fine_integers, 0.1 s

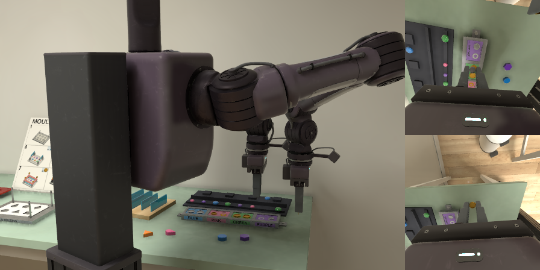R 419 -209 97, 0 0 -100, -92 -38 0, 16. L 464 -54 97, 0 0 -100, -92 -38 0, 16. Base. Camera -617 -653 497, 79 59 -18, 59 -80 -1
41885,-20925,9689,-26117,17423,-72,1571,46440,-5413,9710,26090,-17482,-33,1571,0,0,0

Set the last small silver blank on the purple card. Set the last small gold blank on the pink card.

41874,-20895,9707,-26130,17421,-87,1185,46446,-5379,9724,26092,-17473,-13,1188,3,-199,-403
